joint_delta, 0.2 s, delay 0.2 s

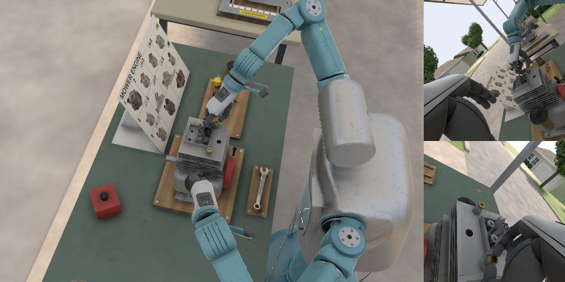R joints 154 50 -125 124 104 -42 22, 478 -136 1005, 3 3 -100, 69 73 4, 8, tips 17 30 106, 18 61 107, 7 45 63. L joints 106 65 -53 105 123 -73 -20, 479 211 1128, 13 -32 -94, -35 87 -34, 82, tips 15 2 125, 21 -96 126, 4 -96 125. Torso joints 186. Base. Camera 459 779 2169, 1 -59 -81, -99 -14 9

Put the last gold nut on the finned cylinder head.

R495501513493506489496502t500500500i499504501m500500500 L499500499500500501499500t500500500i500500500m500499500 B500500500
